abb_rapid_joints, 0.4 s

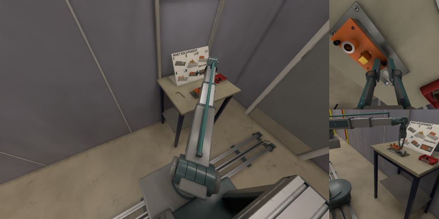R joints 44 96 164 164 0 -95 -100, 614 -548 914, 0 -1 -100, 82 -57 1, 16. Torso joints 573. Base. Camera 24 137 1558, 58 -27 -77, -43 -90 0
MoveAbsJ [44.1,95.7,164.1,164.1,-0.2,-95.3,-99.5], vmax, fine, tool0;
g_MoveTo 15.5;
Set_torso [573.5];
Set_base [0.0,0.0,0.0];

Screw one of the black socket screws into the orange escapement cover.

MoveAbsJ [44.1,95.7,164.6,164.6,-0.1,-95.5,-153.4], vmax, fine, tool0;
g_MoveTo 7.6;
Set_base [0.0,-0.2,0.0];
